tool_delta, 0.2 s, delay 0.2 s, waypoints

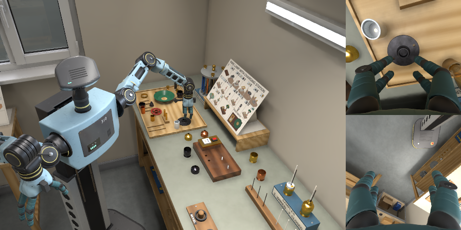R -392 751 556, 0 100 0, 52 0 85, 112, tips 19 -66 131, 19 66 131, -19 66 131, -19 -66 131. L 95 1108 1505, 0 100 0, -8 0 100, 42, tips 19 29 131, 19 -29 131, -19 -29 131, -19 29 131. Base. Camera 1175, 0 59 80, 100 0 0

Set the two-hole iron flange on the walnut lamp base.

R500500500500500500500 L500499519500500499499t500500500i500500500m500500500r500500500 B500500500
